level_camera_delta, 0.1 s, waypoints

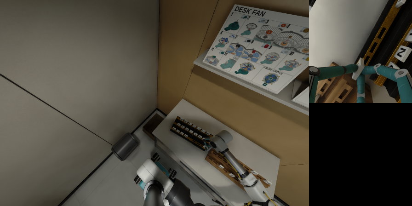R 465 1000 196, 0 100 0, 58 0 81, 2, tips 0 -12 198, 3 4 197, -5 4 197. Base. Camera 1126, 0 83 56, 100 1 0

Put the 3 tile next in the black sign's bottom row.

R443527563500503500534t500530487i482473486m521476486 B500500500
